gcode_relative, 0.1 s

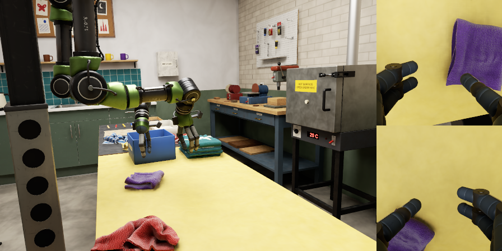R 420 -176 953, 14 -4 -99, 3 -100 4, 46, tips 0 -32 145, 12 31 147, -12 31 147. L 306 10 912, 2 -5 -100, -53 -85 3, 55, tips 0 36 146, 12 -36 147, -12 -36 147. Base. Camera -123 -1122 1227, 49 85 -17, 86 -51 -4

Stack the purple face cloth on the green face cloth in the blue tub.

T1 G91 G1 X0.0 Y0.0 Z0.0 A0.0 B0.0 C0.0 S46.4
T2 G91 G1 X-2.5 Y-7.7 Z-8.2 A-0.8 B1.2 C0.2 S55.5
